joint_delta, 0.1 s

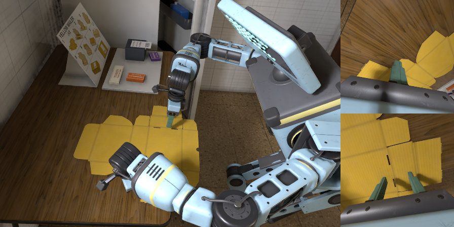R joints 122 32 -89 110 80 -89 78, 500 -107 791, 12 0 -99, 0 -100 0, 57. L joints 124 41 -92 77 105 -74 63, 628 219 796, 4 -34 -94, 48 -82 31, 0. Torso joints 280. Base. Camera 533 767 1577, -3 -76 -65, -100 -3 8

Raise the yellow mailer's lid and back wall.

R511451490566511488615540 L477524516468597552560500 T496 B500500500
